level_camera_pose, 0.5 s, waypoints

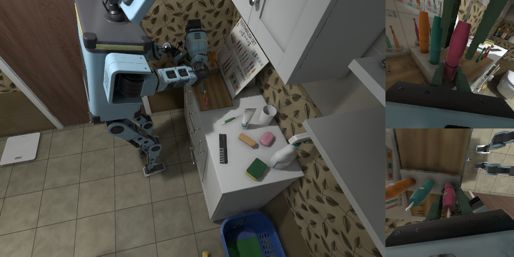R 21 855 1084, 2 100 0, -85 2 -53, 35. L 22 914 1084, 83 20 -53, -54 0 -84, 27. Base. Camera 974, 1 84 55, 100 -1 0
R505714521502600500415502447035 L505729521583520447446500416027 B500500500

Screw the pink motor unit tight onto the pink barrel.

R505714521502600501428502431035 L506729521583520447446501416000
